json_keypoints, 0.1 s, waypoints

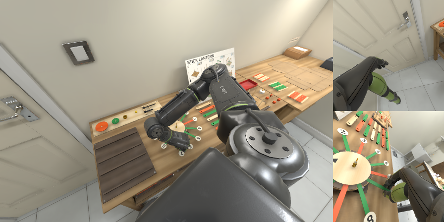R 246 -286 31, -10 -2 -100, -57 -82 7, 6, tips 15 34 125, 23 54 126, 7 56 125, -10 43 56, -22 42 51. L 324 494 344, 0 0 -100, -100 0 0, 96, tips 15 12 123, 21 -106 124, 4 -106 125, -13 -107 122, -28 -104 102. Base. Head -41 48. Camera 81 -50 606, 50 -44 -74, -66 -75 0
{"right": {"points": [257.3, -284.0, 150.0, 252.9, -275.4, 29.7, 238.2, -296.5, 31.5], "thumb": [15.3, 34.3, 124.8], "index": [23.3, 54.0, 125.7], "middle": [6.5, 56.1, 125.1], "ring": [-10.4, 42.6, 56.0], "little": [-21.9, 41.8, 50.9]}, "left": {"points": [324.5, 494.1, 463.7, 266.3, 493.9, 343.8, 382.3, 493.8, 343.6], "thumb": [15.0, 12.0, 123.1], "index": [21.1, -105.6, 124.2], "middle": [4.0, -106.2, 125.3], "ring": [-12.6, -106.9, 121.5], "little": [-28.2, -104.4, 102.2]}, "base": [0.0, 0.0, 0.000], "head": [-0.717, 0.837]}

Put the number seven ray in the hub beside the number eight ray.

{"right": {"points": [260.9, -287.2, 149.9, 256.2, -281.3, 29.8, 244.7, -297.7, 31.1], "thumb": [17.7, 40.4, 122.7], "index": [22.8, 49.9, 124.0], "middle": [5.8, 55.2, 124.6], "ring": [-10.1, 42.3, 56.2], "little": [-21.3, 41.0, 51.5]}, "left": {"points": [324.8, 494.3, 463.5, 266.6, 494.2, 343.6, 382.6, 494.2, 343.5]}, "head": [-0.710, 0.837]}
